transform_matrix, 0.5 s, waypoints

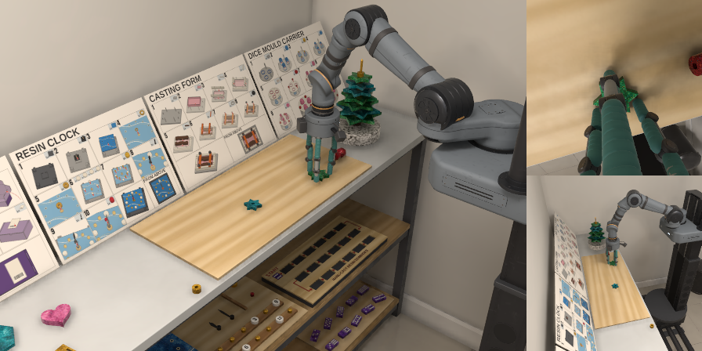R 551 31 26, 0 0 -100, 41 -91 0, 54. Base. Camera -416 1493 1075, 54 -66 -52, -78 -63 1
matrix: 0.911 0.413 0.001 0.551 0.413 -0.911 0.002 0.031 0.002 -0.001 -1.000 0.026; gripper: 0.054
base: 0.000 0.000 0.000

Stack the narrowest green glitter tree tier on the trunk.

matrix: 0.911 0.413 0.002 0.551 0.413 -0.911 0.002 0.031 0.002 -0.001 -1.000 0.026; gripper: 0.037
